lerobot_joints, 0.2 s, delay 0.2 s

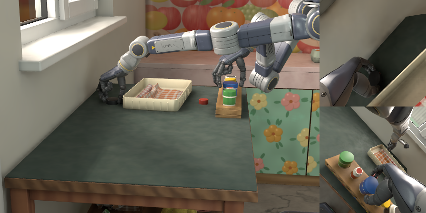R joints -15 31 -44 119 -5 -114 42, 358 44 862, 0 0 -100, 97 25 0, 64, tips 15 7 124, 24 86 125, 6 86 125, -10 40 66, -21 39 59. L joints -8 80 -78 2 85 -41 -11, 782 71 796, 5 -2 -100, -96 29 -5, 41, tips 15 -17 124, 24 -73 125, 6 -73 125, -10 -43 56, -22 -42 51. Torso joints 480. Base. Camera 368 1914 1278, 12 -96 -26, -99 -13 0
{"right_j1.pos": -14.6, "right_j2.pos": 31.2, "right_j3.pos": -43.8, "right_j4.pos": 118.7, "right_j5.pos": -4.8, "right_j6.pos": -114.3, "right_j7.pos": 41.6, "right_grip.pos": 67, "right_thumb_x.pos": 14.7, "right_thumb_y.pos": 6.7, "right_thumb_z.pos": 124.4, "right_index_x.pos": 23.9, "right_index_y.pos": 86.0, "right_index_z.pos": 125.3, "right_middle_x.pos": 5.9, "right_middle_y.pos": 86.1, "right_middle_z.pos": 125.0, "right_ring_x.pos": -9.9, "right_ring_y.pos": 40.1, "right_ring_z.pos": 65.8, "right_little_x.pos": -21.2, "right_little_y.pos": 39.3, "right_little_z.pos": 59.4, "left_j1.pos": -7.7, "left_j2.pos": 80.1, "left_j3.pos": -77.8, "left_j4.pos": 1.8, "left_j5.pos": 84.8, "left_j6.pos": -40.7, "left_j7.pos": -11.1, "left_grip.pos": 42, "left_thumb_x.pos": 14.5, "left_thumb_y.pos": -17.2, "left_thumb_z.pos": 124.4, "left_index_x.pos": 24.1, "left_index_y.pos": -72.8, "left_index_z.pos": 125.4, "left_middle_x.pos": 5.7, "left_middle_y.pos": -72.8, "left_middle_z.pos": 124.9, "left_ring_x.pos": -10.0, "left_ring_y.pos": -43.4, "left_ring_z.pos": 55.8, "left_little_x.pos": -22.0, "left_little_y.pos": -42.0, "left_little_z.pos": 51.0, "t1.pos": 479.6, "forward.pos": 0.0, "left.pos": 0.0, "turn_left.pos": 0.0}

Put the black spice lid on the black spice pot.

{"right_j1.pos": -0.9, "right_j2.pos": 46.1, "right_j3.pos": -63.1, "right_j4.pos": 119.0, "right_j5.pos": 13.6, "right_j6.pos": -114.9, "right_j7.pos": 59.3, "right_grip.pos": 67, "right_thumb_x.pos": 14.7, "right_thumb_y.pos": 6.9, "right_thumb_z.pos": 124.4, "right_index_x.pos": 23.6, "right_index_y.pos": 86.6, "right_index_z.pos": 125.2, "right_middle_x.pos": 5.9, "right_middle_y.pos": 86.2, "right_middle_z.pos": 125.0, "right_ring_x.pos": -9.9, "right_ring_y.pos": 40.0, "right_ring_z.pos": 65.7, "right_little_x.pos": -20.9, "right_little_y.pos": 39.3, "right_little_z.pos": 59.4, "left_j1.pos": -6.0, "left_j2.pos": 80.8, "left_j3.pos": -78.8, "left_j4.pos": 5.0, "left_j5.pos": 83.8, "left_j6.pos": -41.9, "left_j7.pos": -8.6, "left_grip.pos": 27, "left_thumb_x.pos": 17.6, "left_thumb_y.pos": -50.0, "left_thumb_z.pos": 115.2, "left_index_x.pos": 22.3, "left_index_y.pos": -56.8, "left_index_z.pos": 121.4, "left_middle_x.pos": 5.4, "left_middle_y.pos": -57.1, "left_middle_z.pos": 119.9, "left_ring_x.pos": -10.2, "left_ring_y.pos": -43.7, "left_ring_z.pos": 55.6, "left_little_x.pos": -21.3, "left_little_y.pos": -41.2, "left_little_z.pos": 50.9, "t1.pos": 479.7, "forward.pos": 0.0, "left.pos": 0.2, "turn_left.pos": 0.0}
